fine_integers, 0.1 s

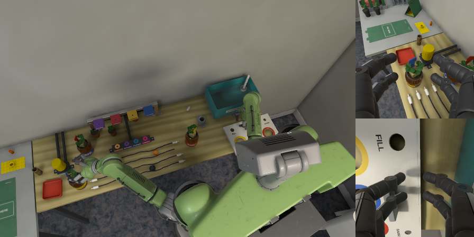R 427 -404 41, -1 -1 -100, 98 -20 -1, 27, tips 18 -22 146, 18 21 146, -18 21 146, -18 -21 146. L 524 546 281, 48 66 -57, 81 -59 0, 57, tips 18 37 147, 18 -37 147, -18 -37 147, -18 37 147. Base. Camera -3 323 1446, 40 -25 -88, -49 -87 2
42707,-40351,4080,-24272,-19892,208,2717,1844,-2184,14609,1842,2133,14596,-1842,2110,14604,-1842,-2110,14556,52375,54600,28093,-21968,-11221,-11442,5730,1842,3674,14675,1842,-3657,14671,-1842,-3657,14672,-1842,3655,14671,0,0,0

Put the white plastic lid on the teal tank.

42156,-40586,5203,-24328,-19887,-82,0,1844,-1325,14290,1842,916,14123,-1842,941,14132,-1842,-955,14143,52417,54483,28162,-21969,-11218,-11435,5666,1842,3719,14699,1842,-3607,14691,-1842,-3607,14691,-1842,3605,14691,-3,-10,0
